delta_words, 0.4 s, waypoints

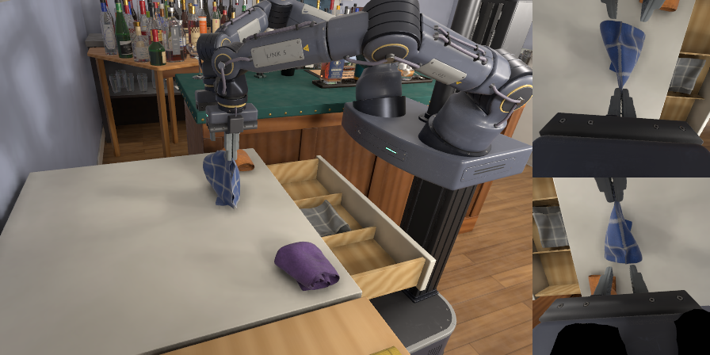R -110 366 874, 6 99 -15, -94 0 -34, 30. L -69 368 760, -2 100 5, 94 0 33, 2. Base. Camera 1301, 2 49 87, 100 -4 0

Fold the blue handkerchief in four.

R left 6 up 18 away 13 tipleft 1 open 4 L left 1 up 9 tipaway 0 open 1 B500500500
